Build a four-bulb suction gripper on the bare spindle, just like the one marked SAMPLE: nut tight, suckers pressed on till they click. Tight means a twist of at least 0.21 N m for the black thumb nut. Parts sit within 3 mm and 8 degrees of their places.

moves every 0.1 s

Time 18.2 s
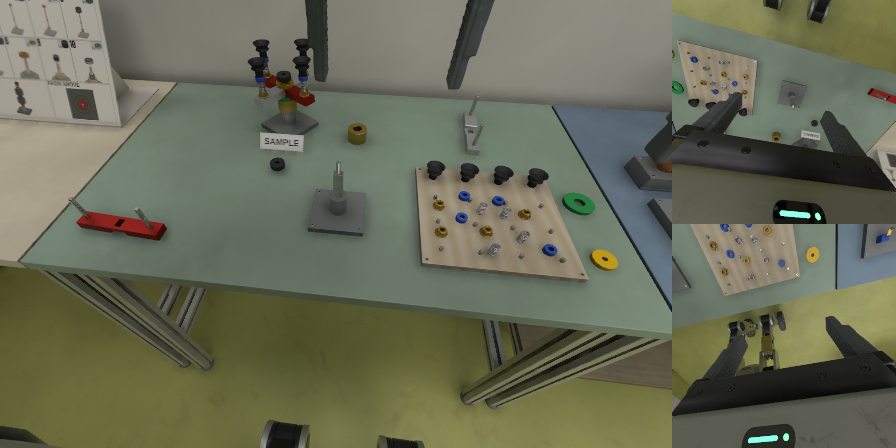C552 R581547300500600500600500490110e611485234 L509540318500600500400500509110e440504304

hold
B505500500
B517500500
B533500501
B546500501
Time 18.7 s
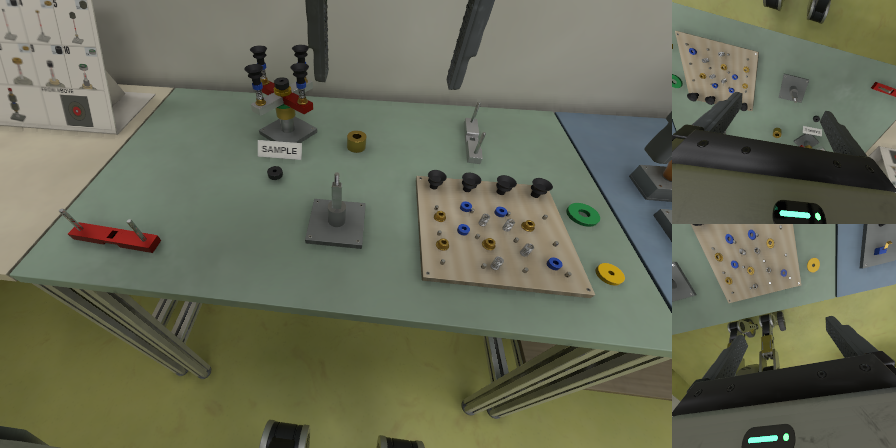C551 R584542303500600500599500488110e613480235 L513535323500600500401500511110e444499308

B554500501
B554500501
B548500502
B536500501
B520500500
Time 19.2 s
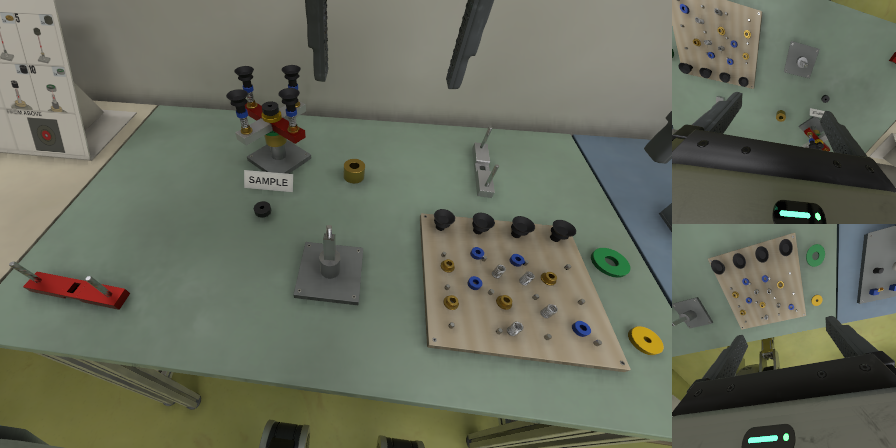C551 R583541300500600500599500488110e612479234 L512534320500600500401500512110e443498307

hold
hold
hold
hold
hold
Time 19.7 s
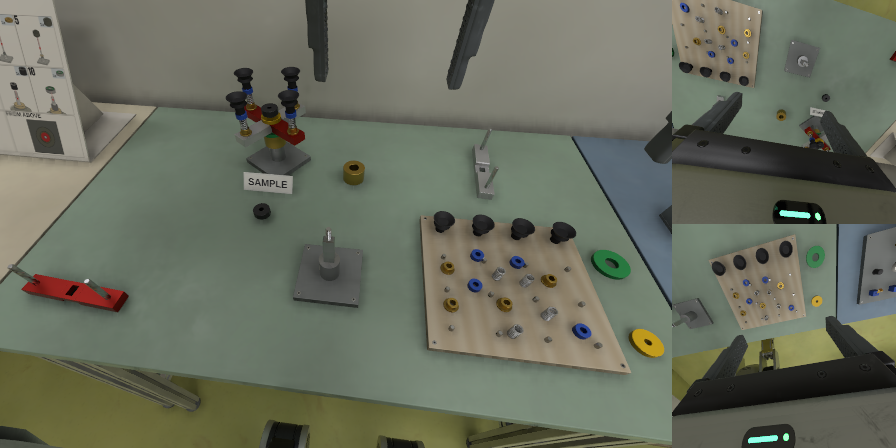C551 R583541300500600500599500488110e612479234 L512534320500600500401500512110e443498308

hold
hold
L500513510501500500460e498498499
L499527522502500500460e497505502
L498538531502500500470e497514505
L498543534502500499500
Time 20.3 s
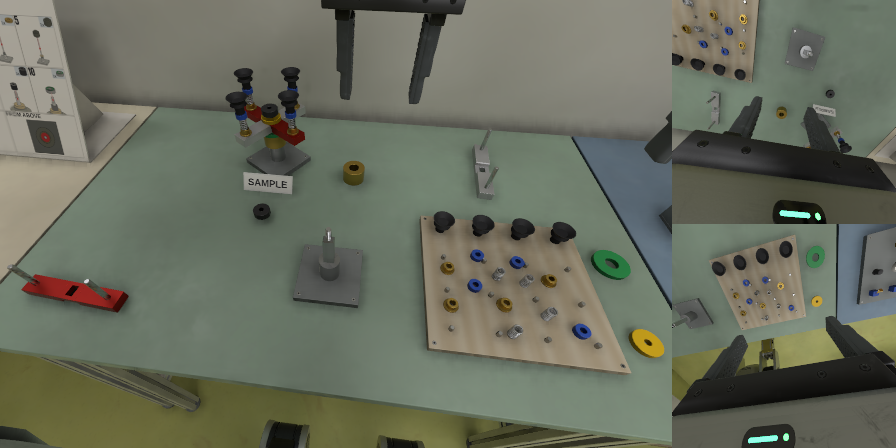C551 R583541300500600500599500488110e612479235 L511543328500600502401500512059e443500309

L499545536503500499500
L499545536504500500500
L499546536504500500500
L499546536503500499500
L499546536503500499500
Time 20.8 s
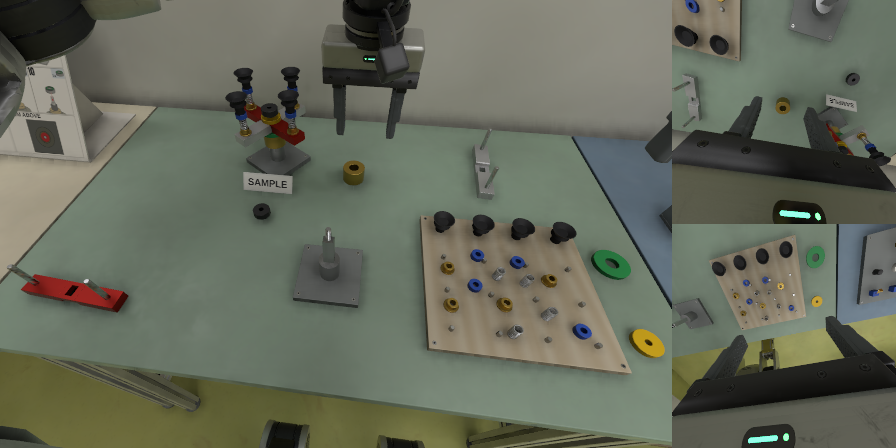C551 R583541300500600500599500488110e612479234 L511567347501600507401500511059e445513313

L499546535503500499500
L499546535504500500500
L499545535504500500500
L500541531503500499500
L500536525503500499500
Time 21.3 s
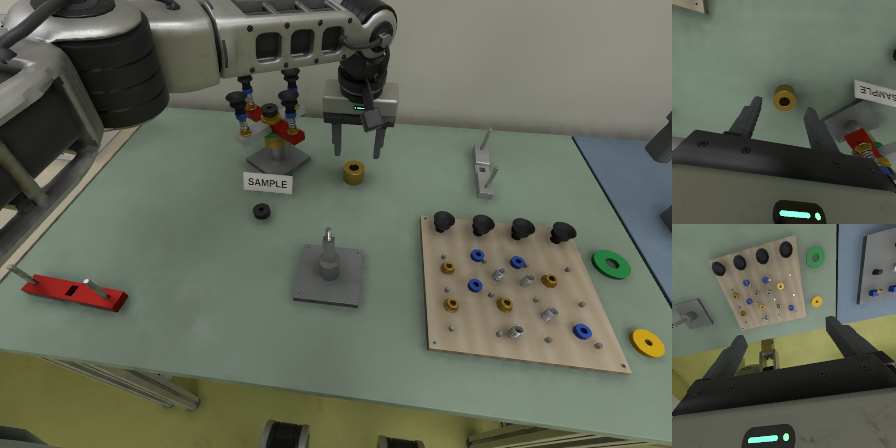C551 R583541300500600500599500488110e612479234 L510591365501599512401500511059e454528313

L500523515
L501511505
hold
hold
hold
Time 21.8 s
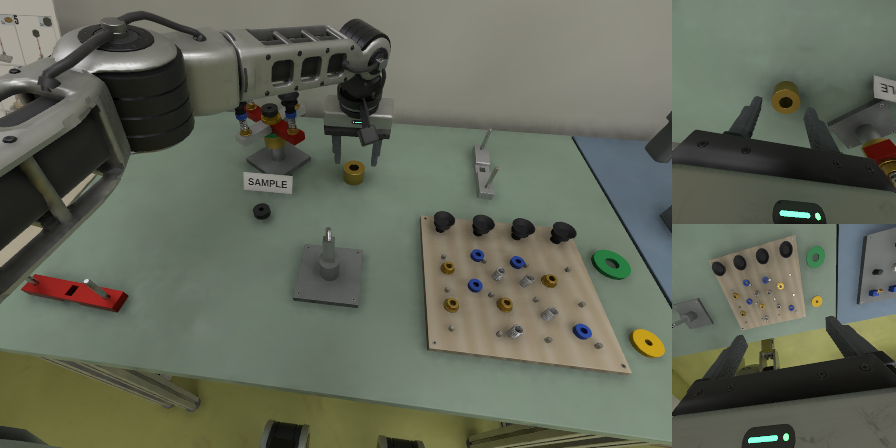C551 R583541300500600500599500488110e612479234 L510598369502599514401500511059e457532313

hold
L499508501
L498516502
L499521501
L499519501
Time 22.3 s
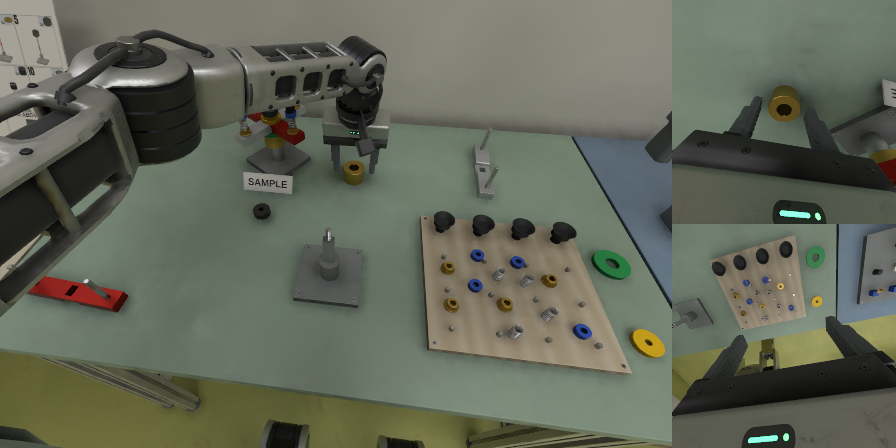C551 R583541300500600500599500488110e612479234 L509604370502599514401500511059e458535312

L500513500
L500506500
hold
L500501500
L500500500500500500460
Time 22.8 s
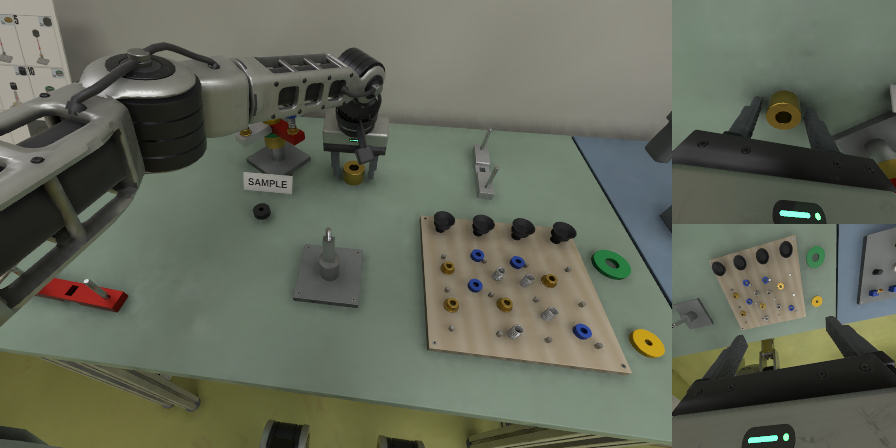C551 R583541300500600500599500488110e612479234 L509607370502599514401500511059e459537312

L500500500500500500460
L500500500500500500460
L500500500500500500490
L500500500500500500490
L500500500500500500490
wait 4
L499489493
L497478484
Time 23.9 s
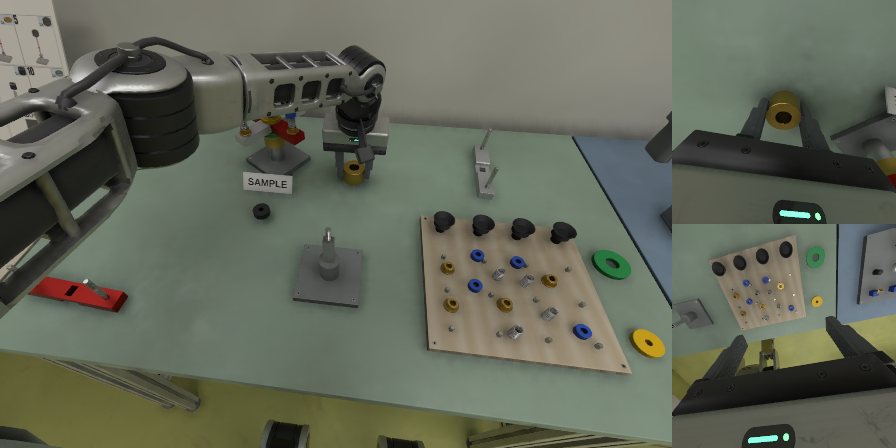C551 R583541300500600500599500488110e612479234 L509605367502599514401500511042e457536312

L494469473
L493467464
L492467459
L492468457
L491470457
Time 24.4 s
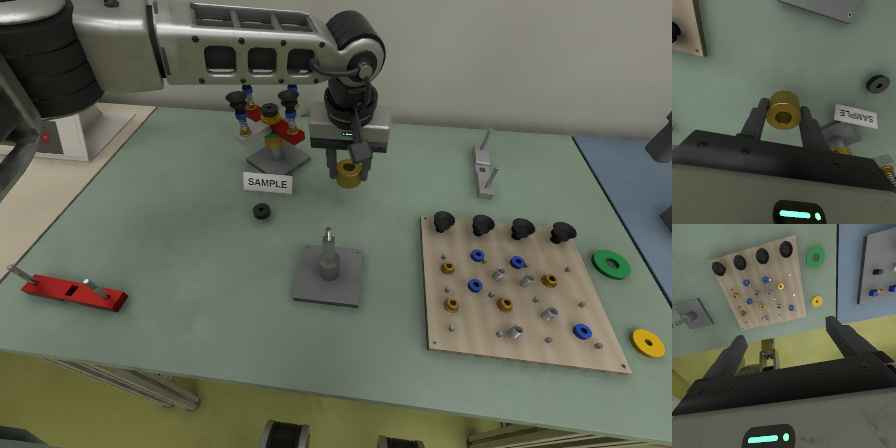C551 R583541300500600500599500488110e612479234 L506590350502599514401500512042e439524314

L491471456
L491472455
L492473455
L492475455
L491477454
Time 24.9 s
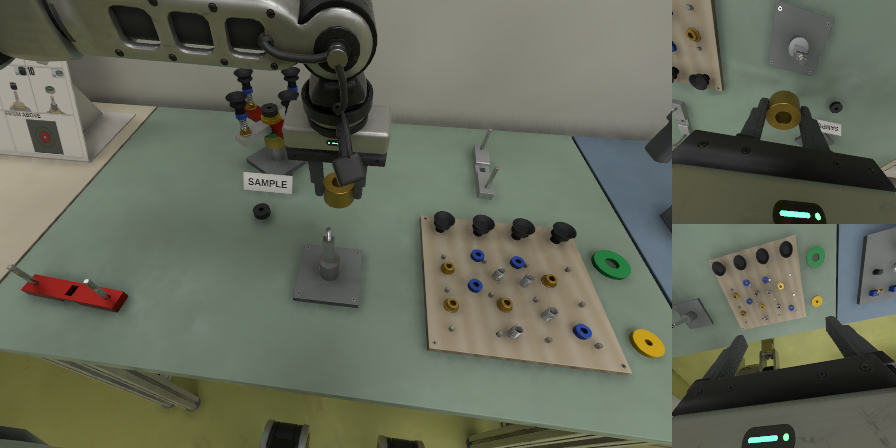C551 R583541300500600500599500488110e612479234 L501576326502599514401500511042e429515311

L491485458
L493494464
L496501479
L499503492
L500503499
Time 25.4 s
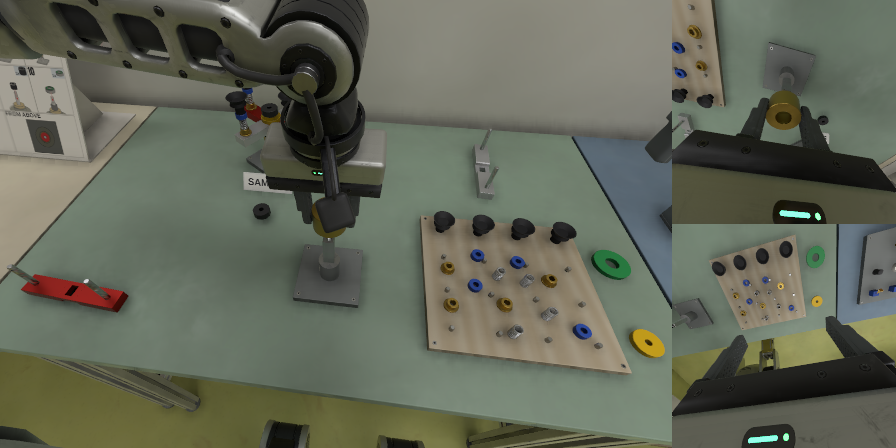C551 R583541300500600500599500488110e612479234 L498574312502599514401500511042e426513310

hold
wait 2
L499499500
L497499500
L498500500
L499503500
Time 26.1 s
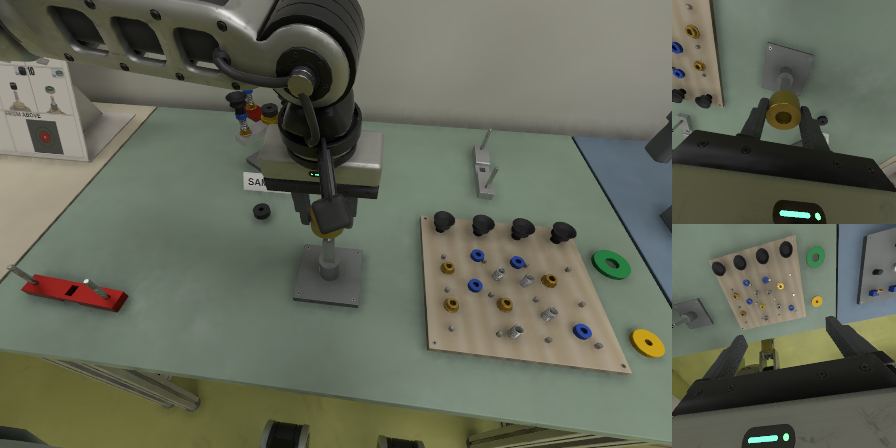C551 R583541300500600500599500488110e612479234 L497574312502599514401500511042e425513310

L500512500
L500520500
L500518500
L500512499
L500508499
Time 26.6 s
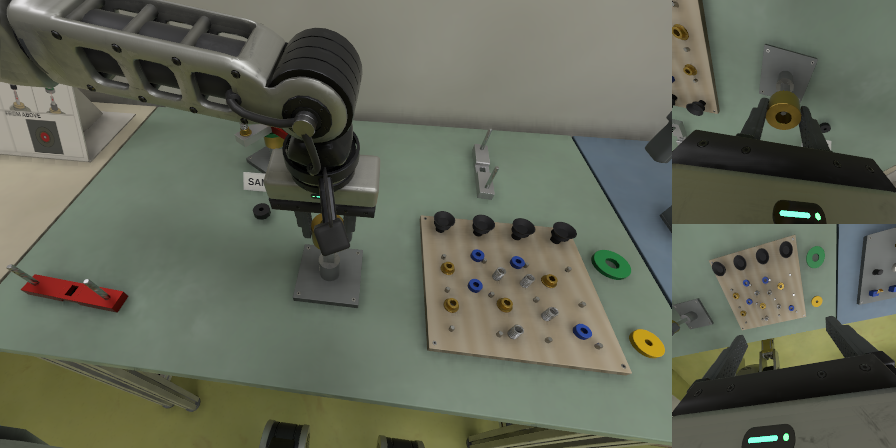C551 R583541300500600500599500488110e612479234 L498582312502599514401500511042e425517310

L499510500
L500510500
L500510500
L500509500
L500510500
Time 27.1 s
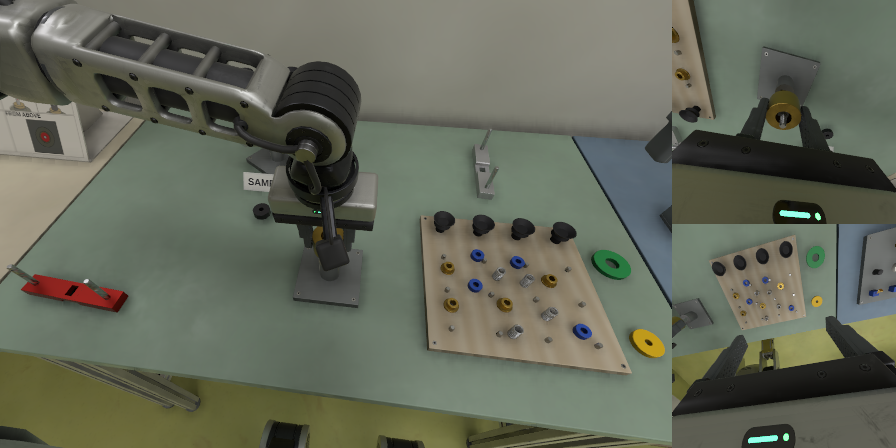C551 R583541300500600500599500488110e612479234 L497588312502599514401500511042e426520311

L500510500
L500510500
L500509500
L500509500
L500507500
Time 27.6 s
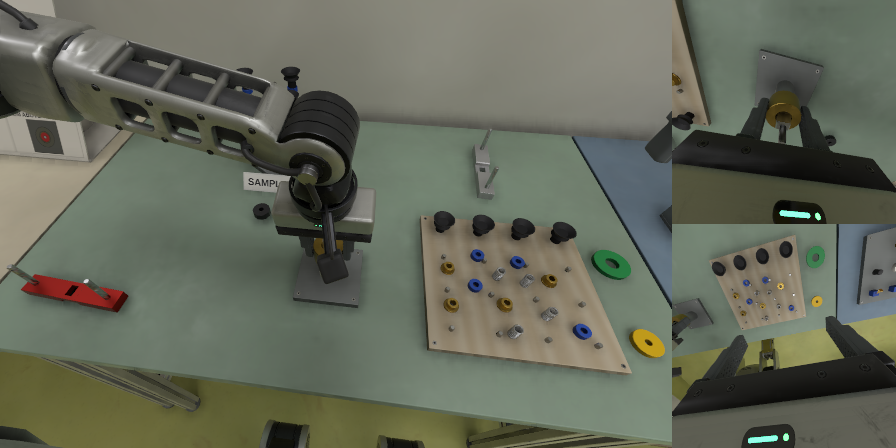C551 R583541300500600500599500488110e612479234 L497593312502599514401500511042e426524311

L500504500
L500501500
hold
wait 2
R502499500500501500500
R506498499501502500500
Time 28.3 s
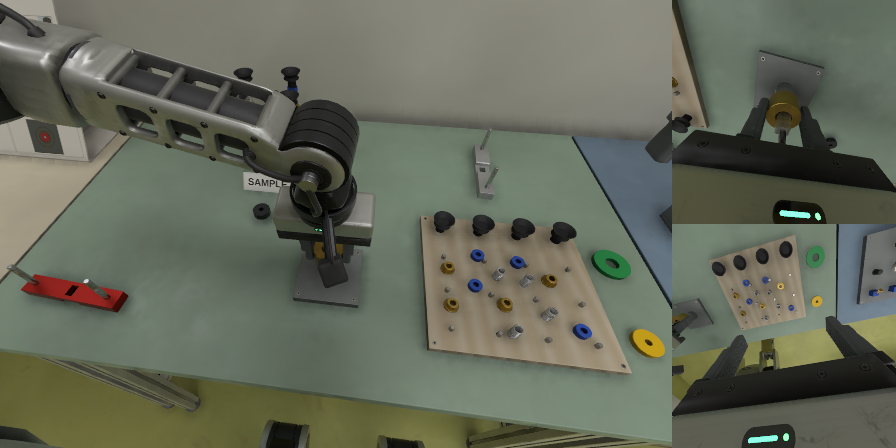C551 R584540300500600500599500488110e612479234 L497595312502599514401500511042e426524311

R510497499502503500500
R514496498502504500500e504503490
R518496497502505501500e504503487
R521495496503506501500e505505484
R523495495503507501500e507508483
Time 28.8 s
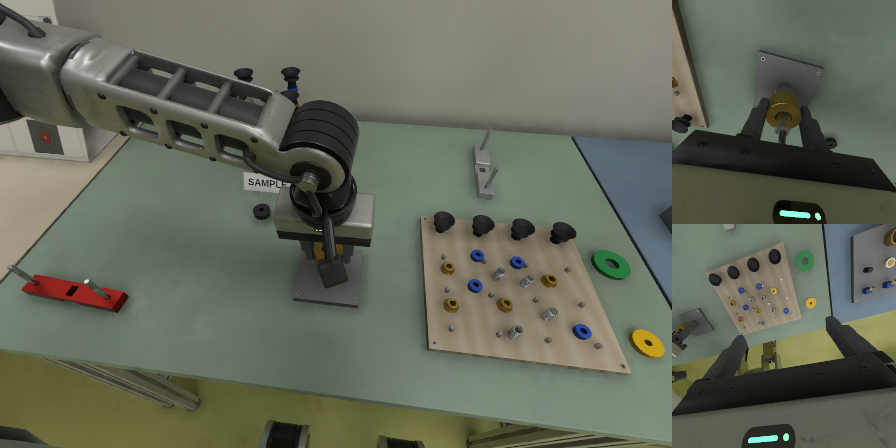C551 R592539299499600504598502480110e615481228 L497595312502599514401500511042e427524311

R526496494503508502500e508511482
R528498493504508502500e508513480
R529499491504509503500e509516480
R528501490503509503500e509518481
R528504490503508504500e510522482
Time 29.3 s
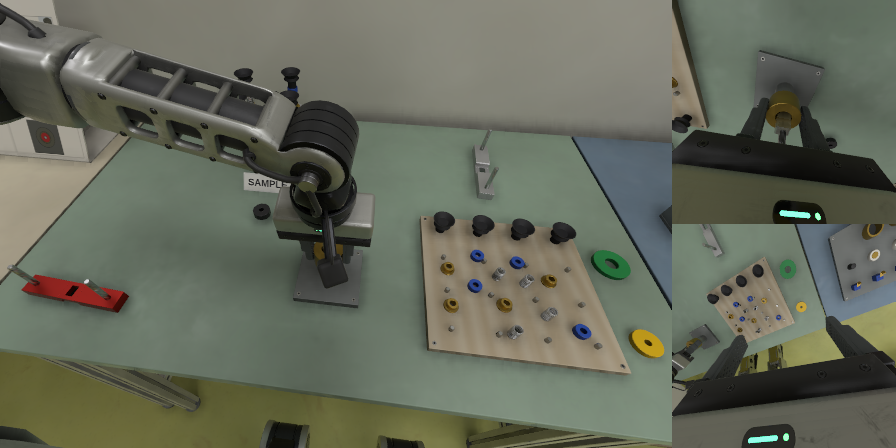C551 R606538295495599511593509465110e620489218 L497595312502599514401500511042e426525311

R527507490502508505500
R525510491502507506500
R522514492502506506500e510529489
R518517494501505506500e510531492
R515518497501504506500e509530497
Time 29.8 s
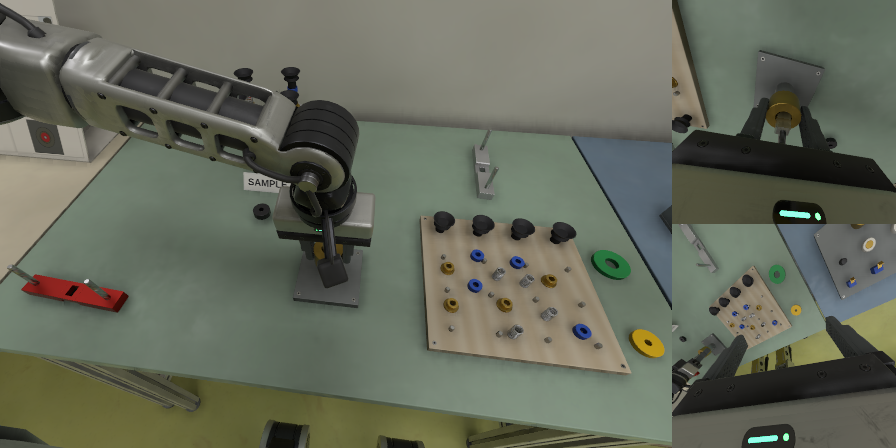C551 R618543291486598516587520455110e625504211 L497595312502599514401500511042e426524311

R510520500500502506500e508529500
R506521503500501506500e508530506
R503521506499499505500e507529509
R499519510499498504500e506525514
R496518512498496503500e506523519
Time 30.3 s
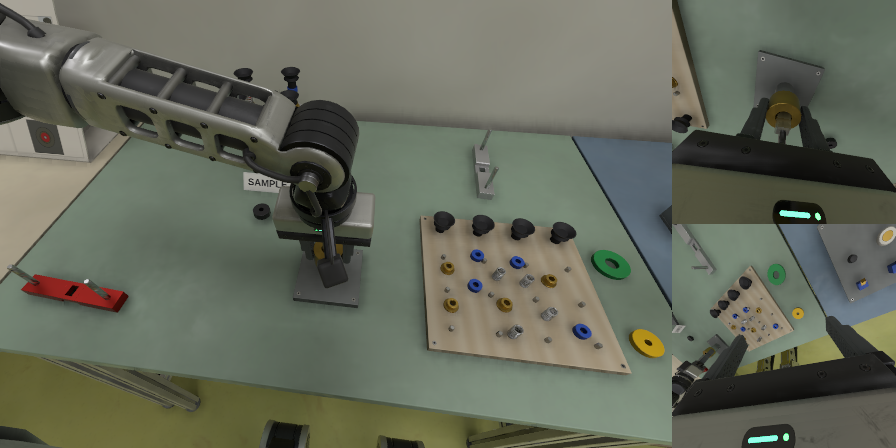C551 R622553292476596517584529454110e629519214 L497595312502599514401500511042e426524311

R494516515498495502500e505520522
R492513517498494501500e503516524
R491510517498494499500e502513525
R491507518498494498500
R491503518498494496500
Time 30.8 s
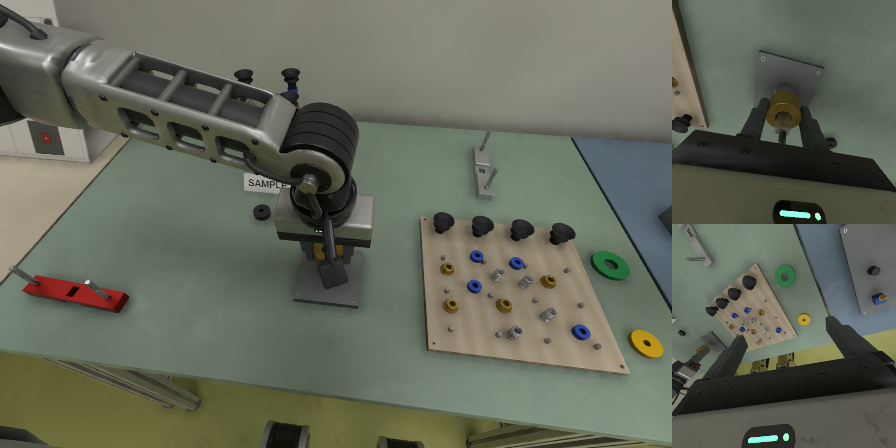C551 R618561302473596510588528462110e630528227 L497595312502599514401500511042e427525311

R492500518498493495500e499507528
R493498517498494494500
R494496515498494494500
R495495513498495493500
R497493513499496493500e498489518
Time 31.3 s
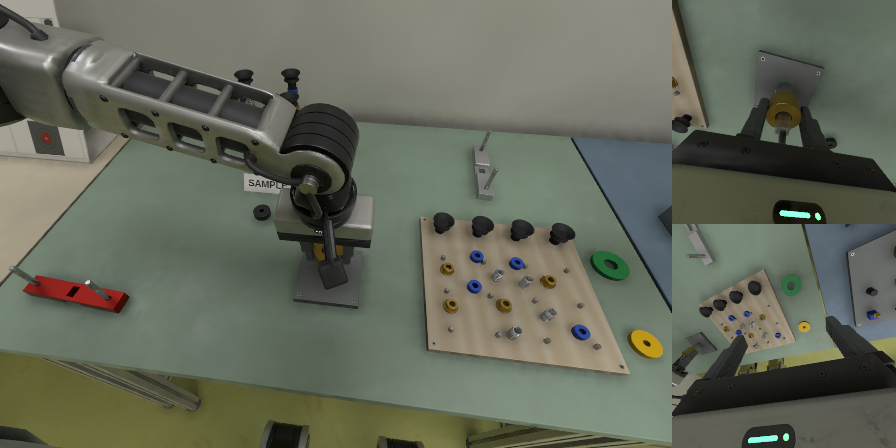C551 R614560310483599503594517471110e628532241 L497595312502599514401500511042e427525311

R498492511499496493500
R500490509499497493500
R500492508499497493500
R501492507499498494500
R501493505499498495500
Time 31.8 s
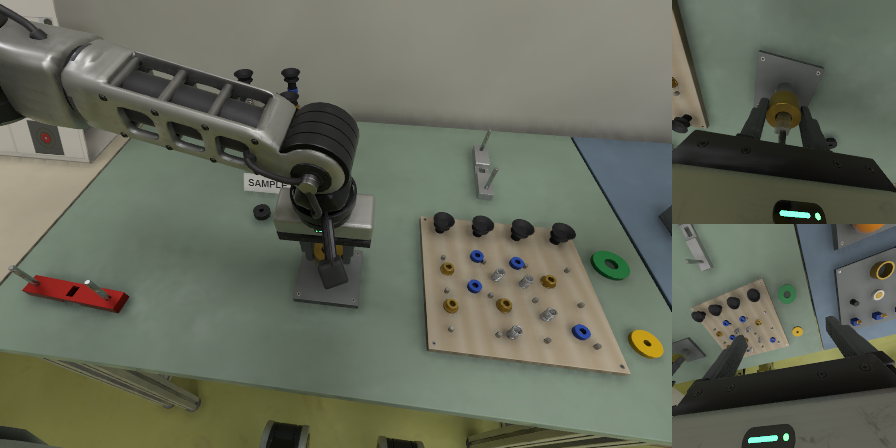C551 R614556315495600501597505476110e626528249 L497595312502599514401500511042e427525311

R501494504500499496500
R500496503500499497500
R500497501
hold
hold
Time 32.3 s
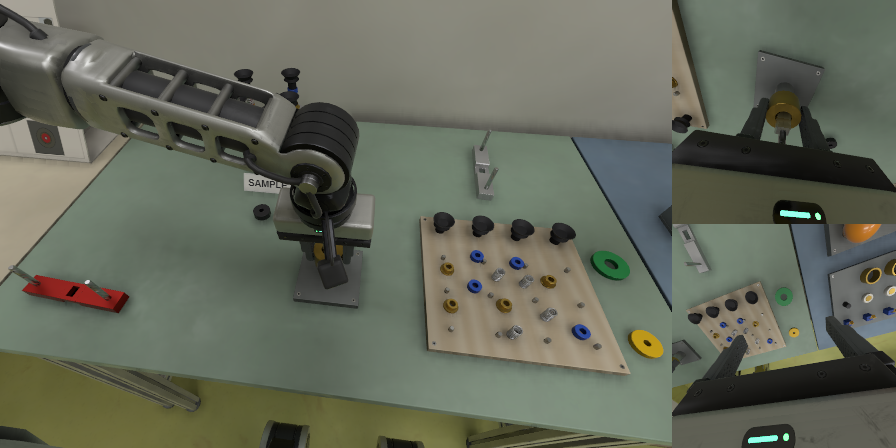C551 R614554317500600500598500478110e626527251 L497595312502599514401500511042e427525311

hold
L500500500500500500515
L500500500500500500511
hold
hold
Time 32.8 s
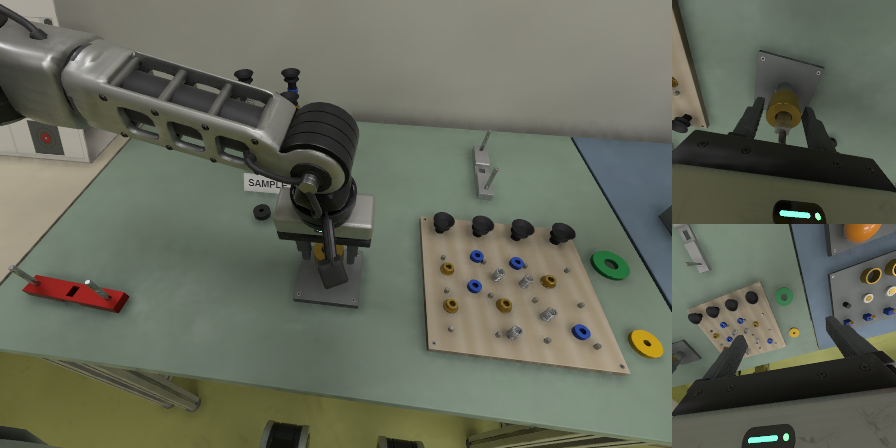C551 R614554317500600500598500478110e626527251 L497595312502599514401500511053e427525311

R500506500500500500460 L500493500
R500518500500500500460e503500494 L500478500
R501531500500500500475e504502489 L499462500
R501541500 L498451500
R500547500 L490449500
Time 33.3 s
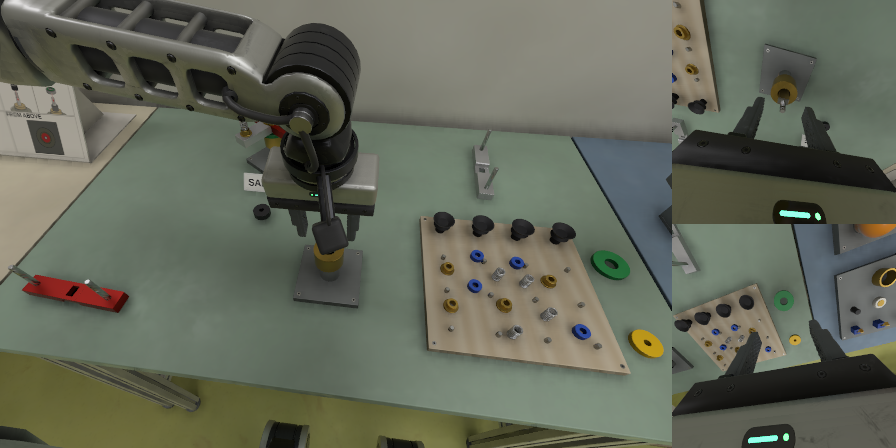C551 R614565317500600500598500478067e627529248 L497581312502599514401500511053e425517310

R500549500 L476454500498500501500
R500549500 L462462500497500501500
R500548500 L454469501497500501500
R500546500 L450475501497500501500
R500540500 L448479500497500501500e454498469
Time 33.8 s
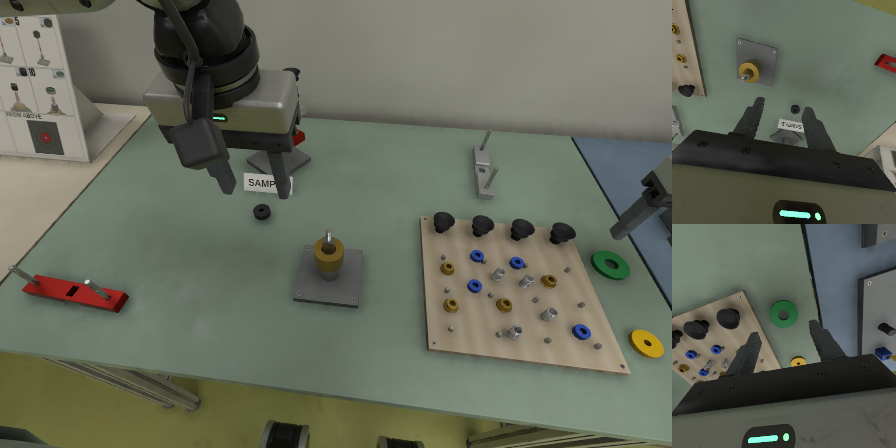C551 R614594317500600500598500478067e627535246 L475560312501600510401500511053e405510300

R500530500 L446482501497500500500e457501465
R500516500 L446484501497500501500e460505464
R500507500 L445487501497500501500e464510463
R500502500 L444488501497500501500e468511462
L444490501497500501500e472512462
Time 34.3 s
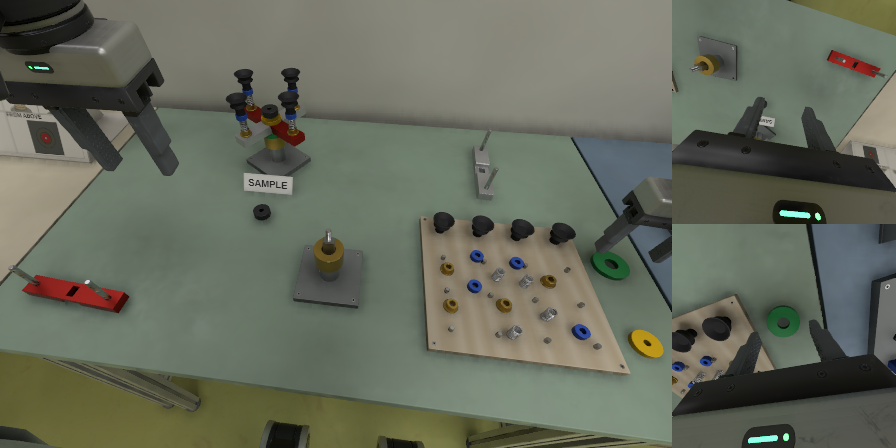C551 R614600317500600500598500478067e627537246 L446552312501600504401501512053e384514280

L444492501497500501500e477513464
L446495501497500501500e481512466
L452497501497500501500
L464499501
L482500501
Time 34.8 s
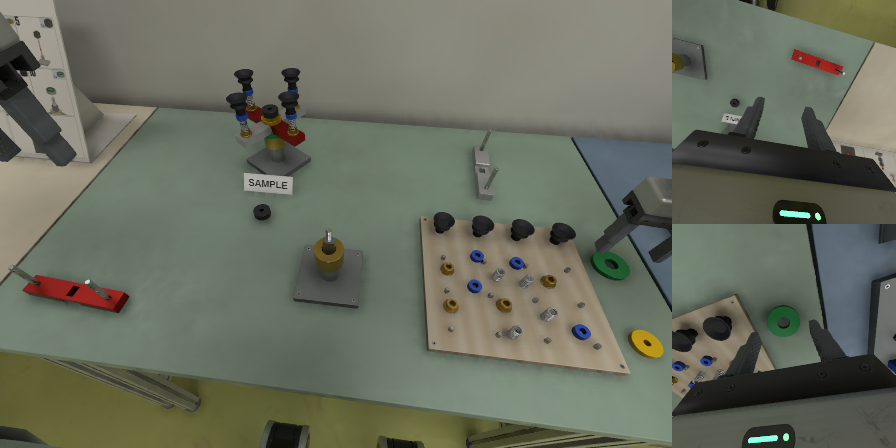C551 R614600317500600500598500478067e627537246 L423550313501600500401501512053e375520264

hold
hold
R499509500
R499517500
R500521500
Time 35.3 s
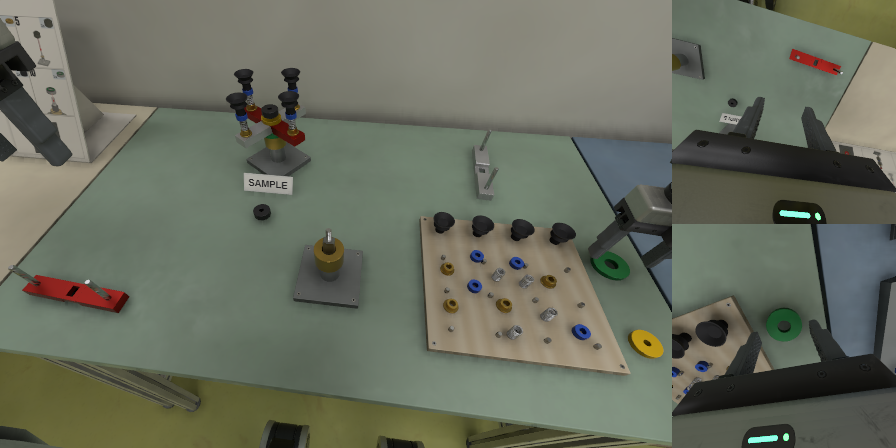C551 R614605317500600500598500478067e626538246 L422550313500600500401500512053e375520264

R500519500
R500513500
R500507500
hold
hold
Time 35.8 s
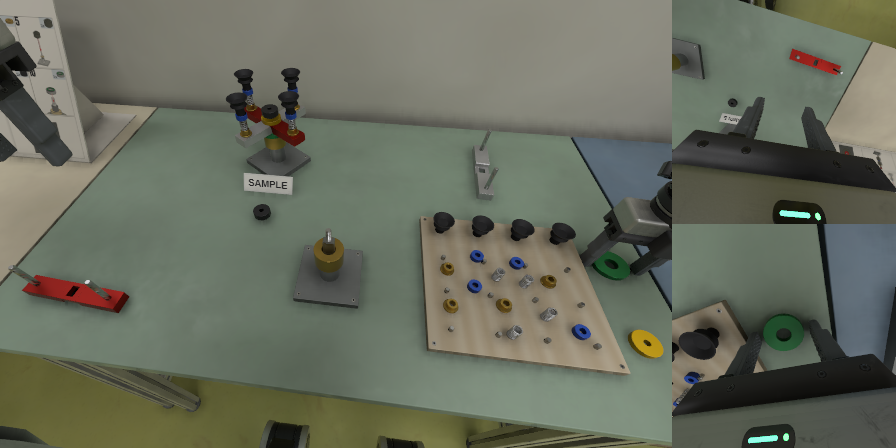C551 R614610317500600500598500478067e626540247 L422550313500600500401500512053e375520264

R500500500500500500460
R500500500500500500460
R500500500500500500460
R500500500500500500490
R500500500500500500490
R500500500500500500490
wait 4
R493486500
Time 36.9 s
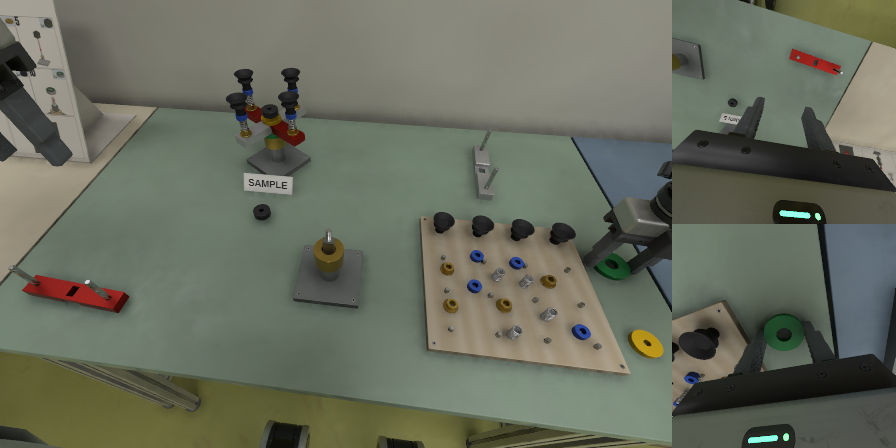C551 R614610316500600500598500478052e626540247 L422550313500600500401500512053e375520264

R484473499
R470468499
R458471499
R451475498
R448478498
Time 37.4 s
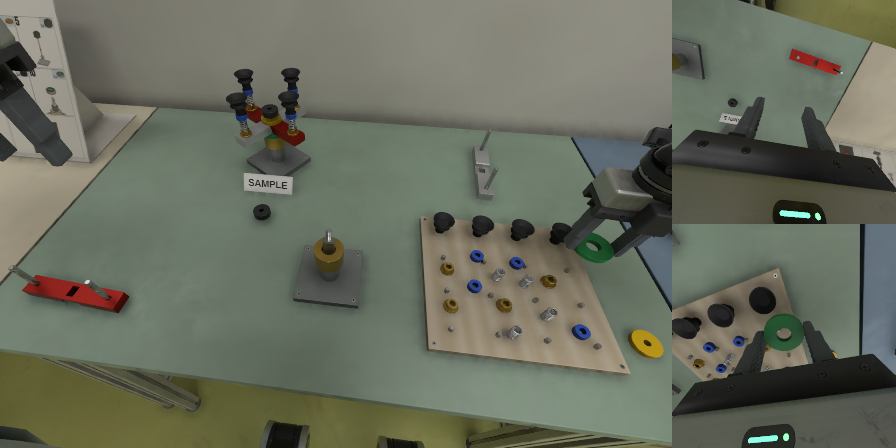C551 R594594316500600500598500478052e625538249 L422550313500600500401500512053e375520264

R447479498
R447481498e490498525
R447482498
R447483498
R446485498500500500500
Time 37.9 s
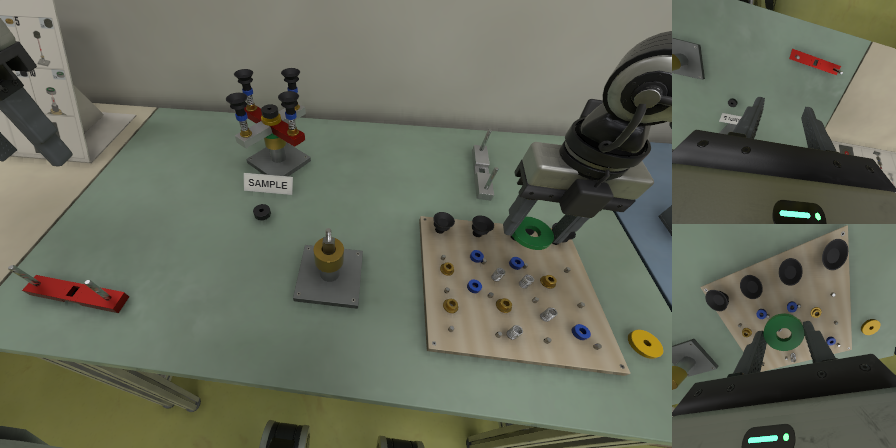C551 R566584315500600500598500478052e619538264 L422550313500600500401500512053e375520264

R446486498
R445486498
R445487498
R445488498e465490535
R445489498e463483533
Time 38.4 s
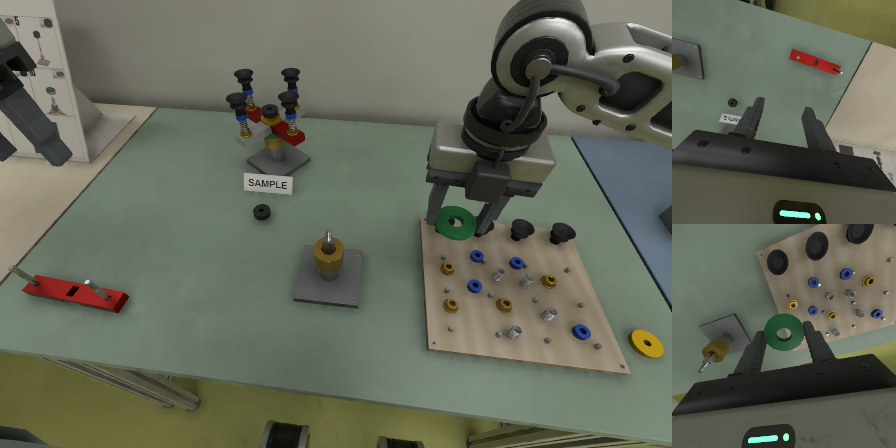C551 R537577314501600500598499478052e603537283 L422550313500600500401500512053e375520264

R445490498
R445492497
R444495497e453487524
R444497498e453485520
R448501498e456491515
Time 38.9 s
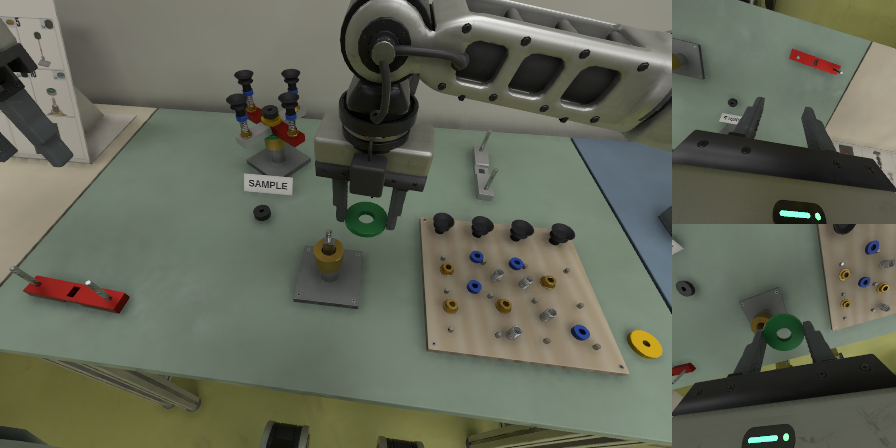C551 R507575312501600500598499478052e579530297 L422550313500600500401500512053e375520264

R456505498 L500501500
R474506500
R491506500
R500504500
hold
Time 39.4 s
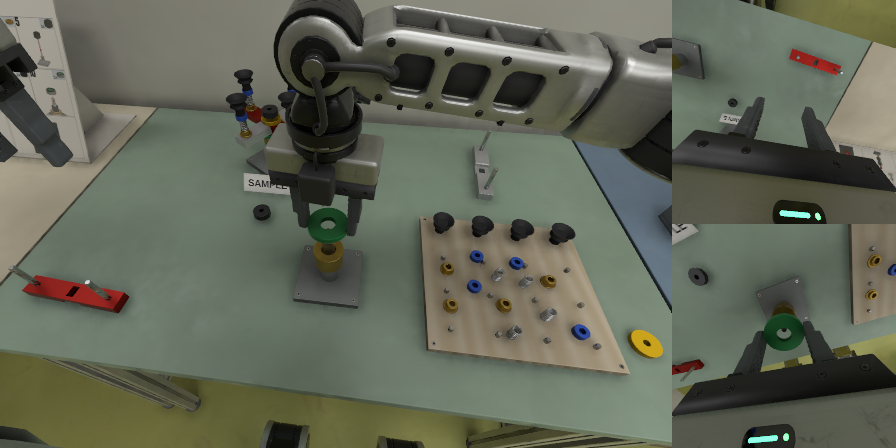C551 R498577312500600500598500478052e568530300 L422550313500600500401500512053e375520264

hold
hold
R500501500
R500504500
R500513500
R500521500
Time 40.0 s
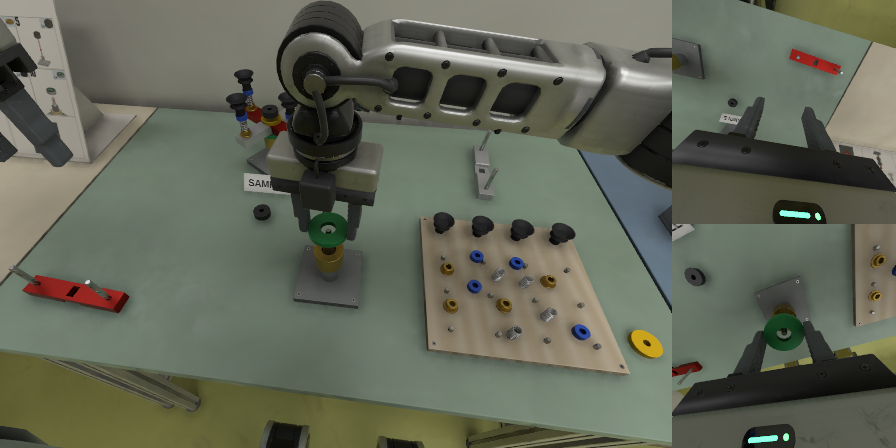C551 R498580312500600500598500478052e568531299 L422550313500600500401500512053e375520264

R500519500
R500513500
R500513500
R500516500
R500512500
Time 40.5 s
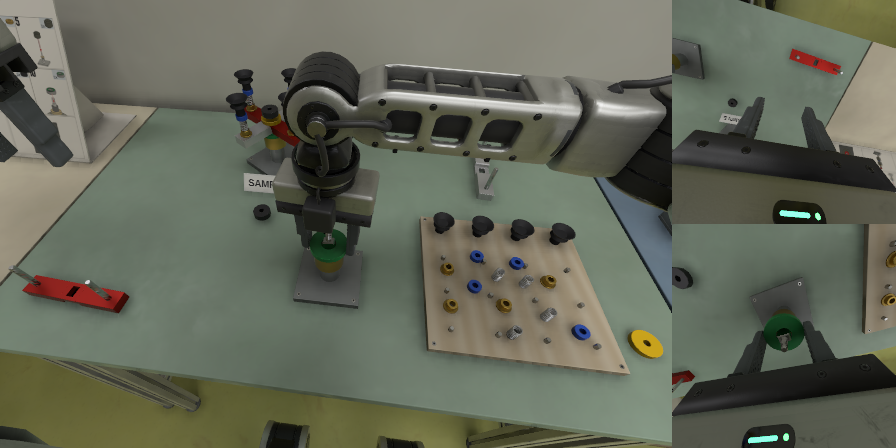C551 R498589312500600500598500478052e568536299 L422550313500600500401500512053e375520264

R500506500
R500502500
R500501500
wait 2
R500501500500500500514
R500501500500500500511
hold
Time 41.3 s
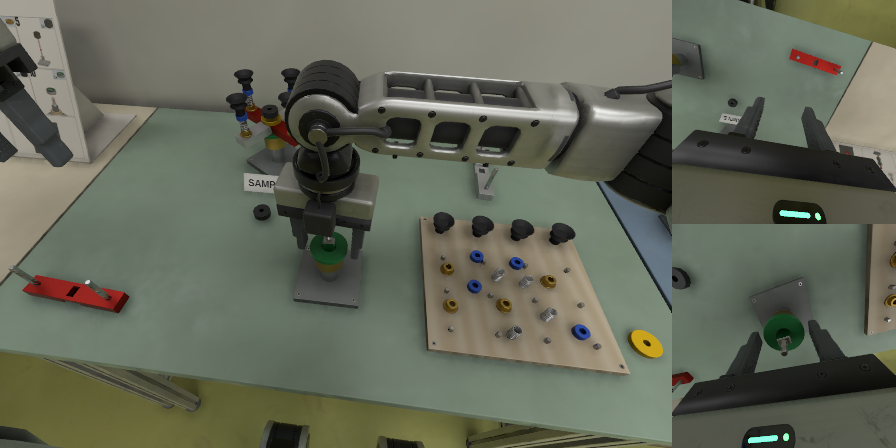C551 R498590312500600500598500478063e569537299 L422550313500600500401500512053e375520264

hold
R500491500
R500476500
R506467505
R518470514501500500500
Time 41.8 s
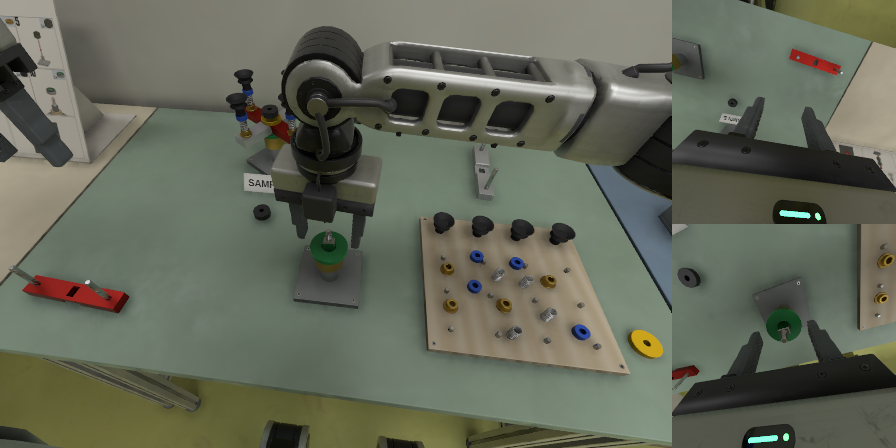C551 R498582313500600500598500478063e569532299 L422550313500600500401500512053e375520264

R530481524
R539494530501500499500
R543502534502500499479
R545506535503500499500
R545507534
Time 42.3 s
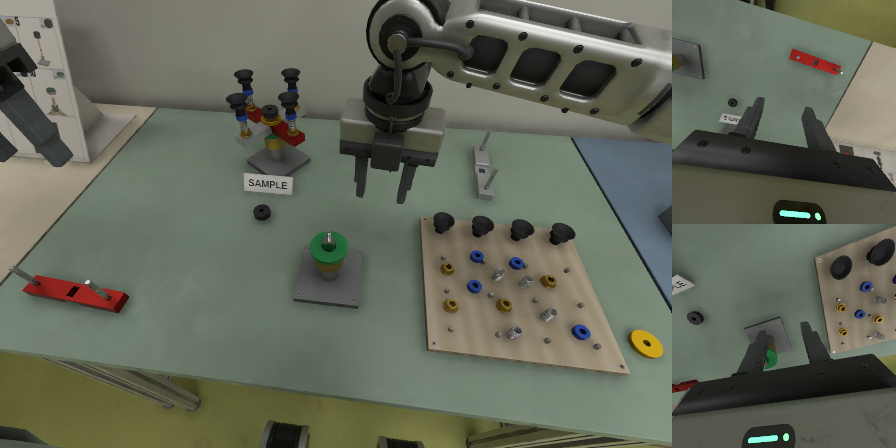C551 R518578328501600503598500478042e583530295 L422550313500600500401500512053e375520264

R544507534502500499500
R544508535503499499500
R544508534
R544508534503500500500
R544509534
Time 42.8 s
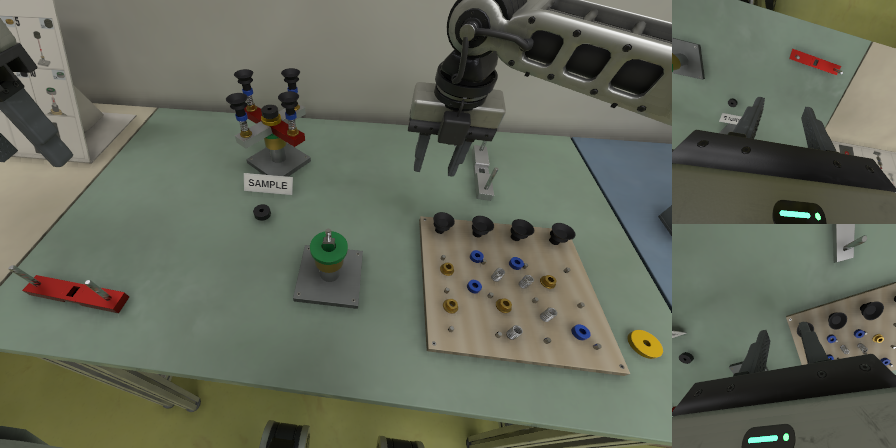C551 R542582347501600507598500479042e592531291 L422550313500600500401500512053e375520264

R544509534503500499500
R544508535
R543508535503500499500
R543509534503500499500
R541509532503499499500
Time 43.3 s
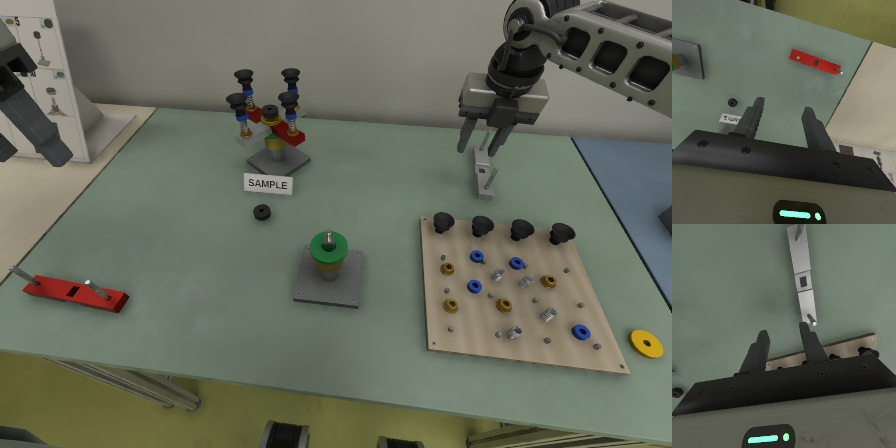C551 R566587365503599511598500479042e591532292 L422550313500600500401500512053e375520264

R537508530
R526505523502500500500
R512502511
hold
hold
